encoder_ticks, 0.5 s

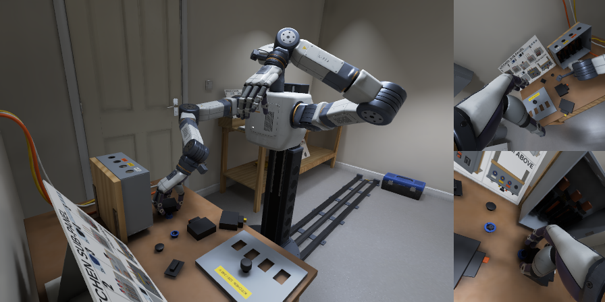R joints 85 4 -102 67 -127 72 -91, 670 31 38, 0 0 -100, 97 -25 0, 42, tips 15 18 124, 24 76 126, 6 76 125, -10 40 66, -22 39 60. L joints 117 56 -76 111 87 -97 55, 492 231 393, 0 0 -100, -100 0 0, 96, tips 15 12 123, 21 -106 124, 4 -106 125, -13 -107 122, -28 -104 102. Torso joints 637. Base. Camera 1026 666 497, -67 -68 -32, -72 69 4
3020,2089,886,2807,600,2873,1009,42,15,18,124,24,76,126,6,76,125,-10,40,66,-22,39,60,3384,2680,1178,3315,3038,942,2674,96,15,12,123,21,-106,124,4,-106,125,-13,-107,122,-28,-104,102,637,0,0,2048

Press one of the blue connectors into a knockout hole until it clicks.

2995,2079,872,2785,582,2849,1019,42,15,19,124,24,76,126,6,76,125,-10,40,65,-22,39,59,3384,2680,1178,3315,3038,942,2674,96,15,12,123,21,-106,124,4,-106,125,-13,-107,122,-28,-104,102,637,0,0,2048
